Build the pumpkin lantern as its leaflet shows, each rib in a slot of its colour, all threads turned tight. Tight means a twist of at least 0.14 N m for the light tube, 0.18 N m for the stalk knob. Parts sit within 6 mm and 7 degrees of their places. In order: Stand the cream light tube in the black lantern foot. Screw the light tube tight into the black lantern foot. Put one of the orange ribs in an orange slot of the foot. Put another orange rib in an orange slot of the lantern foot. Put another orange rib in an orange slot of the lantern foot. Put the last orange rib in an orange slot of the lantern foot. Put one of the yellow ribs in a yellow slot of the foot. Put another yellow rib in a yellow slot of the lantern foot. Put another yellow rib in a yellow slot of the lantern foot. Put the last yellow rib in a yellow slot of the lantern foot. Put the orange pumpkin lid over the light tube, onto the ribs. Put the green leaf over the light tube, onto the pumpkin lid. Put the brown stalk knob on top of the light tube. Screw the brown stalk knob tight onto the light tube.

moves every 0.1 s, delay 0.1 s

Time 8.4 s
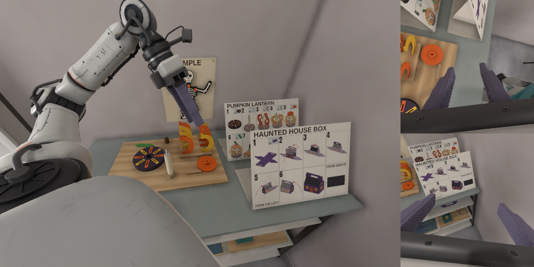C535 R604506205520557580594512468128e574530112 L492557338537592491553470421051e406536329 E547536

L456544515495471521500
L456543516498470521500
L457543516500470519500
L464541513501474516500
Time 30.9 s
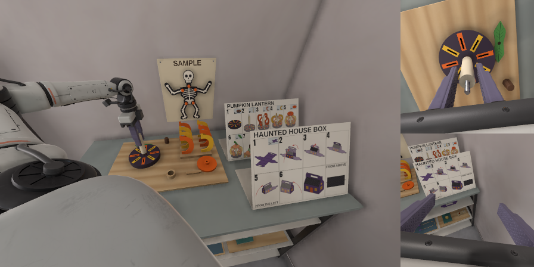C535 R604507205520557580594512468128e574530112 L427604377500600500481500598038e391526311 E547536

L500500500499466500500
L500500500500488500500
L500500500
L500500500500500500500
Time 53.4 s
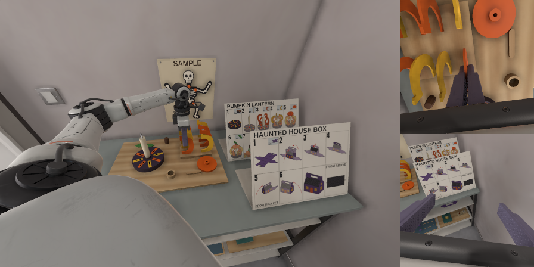C535 R604507205520557580594512468128e574531112 L481610379500600500515500401004e419548337 E547536

L498454500500499500500
L490450500500493500500
L480461501500486501500
L465482504500476501500
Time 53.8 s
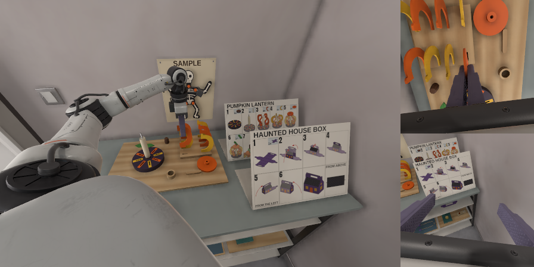C535 R604507205520557580594512468128e574531112 L478593380501600500522500402004e419546337 E547536

L452503505500467500500
L446512505500463500500
L446513505500462500500
L446513506500462500500
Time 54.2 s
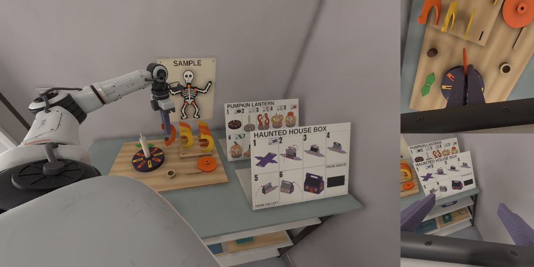C535 R604507205520557580594512468128e574531112 L455595382500600500571500429004e404537327 E547536

L449513505500464500500e478485478
L462518504500474500500
L478522503500485500500
L490516501500493501500
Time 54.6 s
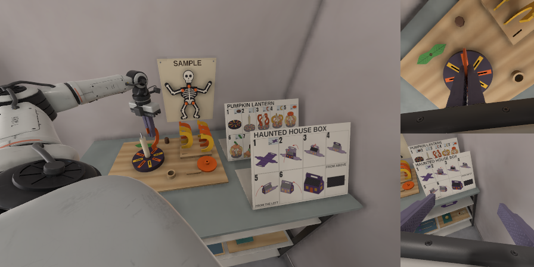C535 R604507205520557580594512468128e574531112 L439601384501600500592499461004e398532321 E547536

hold
hold
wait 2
L501501499
L501502499
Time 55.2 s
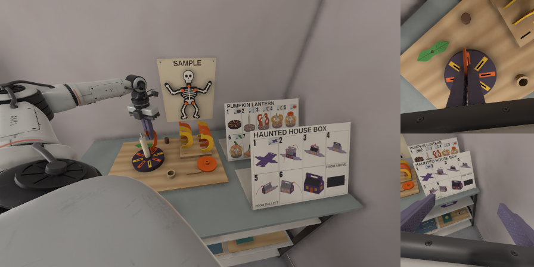C535 R604507205520557580594512468128e574531112 L437604384500600500594500465004e397532320 E547536

L501504499
L500505499
L500506500
L500505500
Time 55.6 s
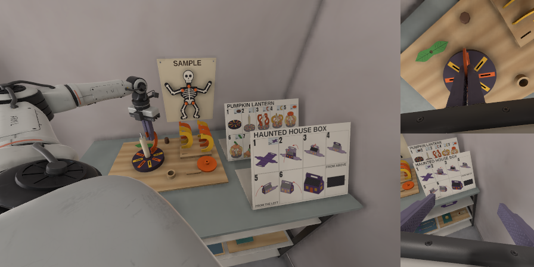C535 R604507205520557580594512468128e574531112 L438605383500600500594500465004e397532320 E547536

L500506500
L500506500
L500505500
L500503500
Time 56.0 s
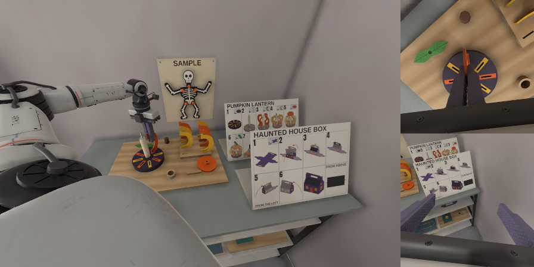C535 R604507205520557580594512468128e574531112 L438608383500600500594500465004e398532320 E547536

hold
hold
L500501500500500500514
hold
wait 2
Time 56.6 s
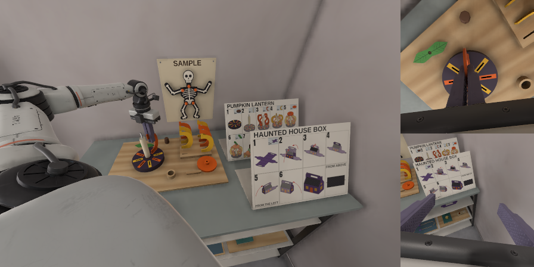C535 R604507205520557580594512468128e574531112 L438608383500600500594500465012e398532320 E547536

L500496500
L500476500
L500455500500501500500
L501445500500506500500
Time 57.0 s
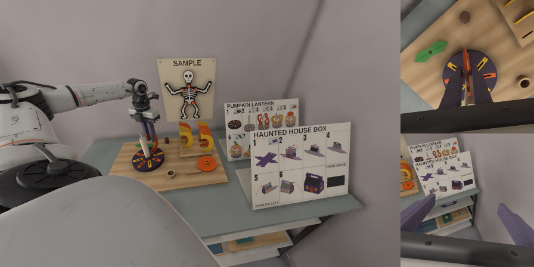C535 R604507205520557580594512468128e574531112 L438601383500600500593500464018e397531319 E547536

L506447501500513500500
L524467504500519500500
L542488507499523501500
L553502509499524501500
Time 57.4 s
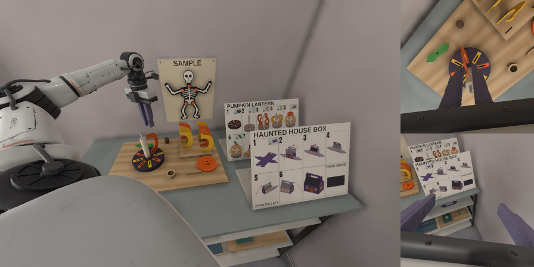C535 R604507205520557580594512468128e574531112 L442584384501600501586500449018e400533323 E547536

L556508509500523500500
L556509509500522500500
L555509509500521500500e543515523
L555509509500521500500
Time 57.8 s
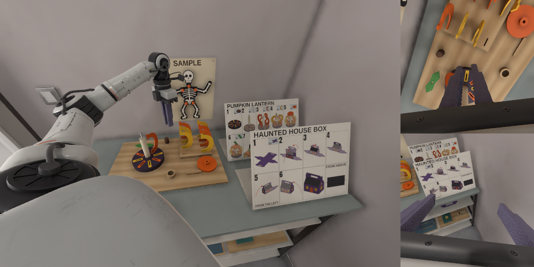C535 R604507205520557580594512468128e574531112 L465586388500600500563500423018e418544336 E547536

L555509509501521500500
L555509509501522500500e544501513
L554509509501521499500
L546512508501518499500
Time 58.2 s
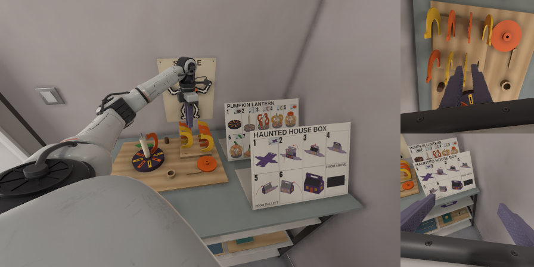C535 R604507205520557580594512468128e574531112 L490590391499600500535500406018e438547344 E547536

L536517506500514500500
L520512504500508500500
hold
hold
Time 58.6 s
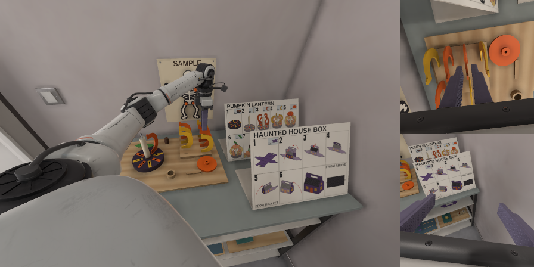C535 R604507205520557580594512468128e574531112 L505595394499600499515499401018e452548345 E547536

hold
L501519501
L501536501501499499500
L499537501
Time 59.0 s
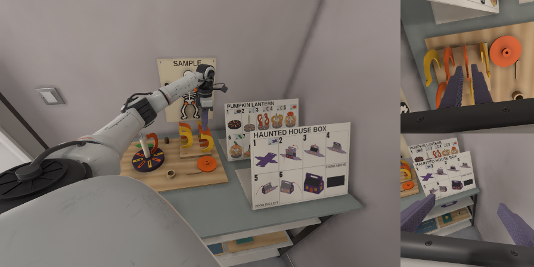C535 R604507205520557580594512468128e574531112 L505598394500600500514500401018e451549345 E547536

L499527501
L500515500
hold
hold
